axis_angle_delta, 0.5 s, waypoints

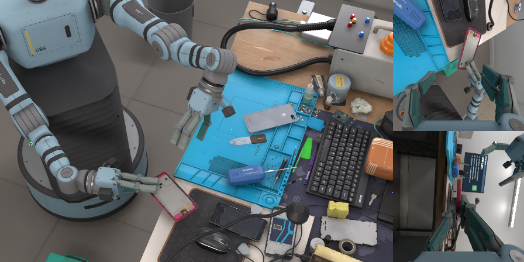R 629 106 37, 51 86 4, -10 1 99, 6. L 595 235 142, 28 -50 -82, 37 -73 58, 96. Camera 1460 -98 1429, -55 23 -80, 39 92 -1

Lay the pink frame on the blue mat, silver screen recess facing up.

right position: -2.5 2.6 2.2; rotation: -0.54 -0.65 0.53 21.7; gripper: 0.0
left position: 0.0 0.0 0.0
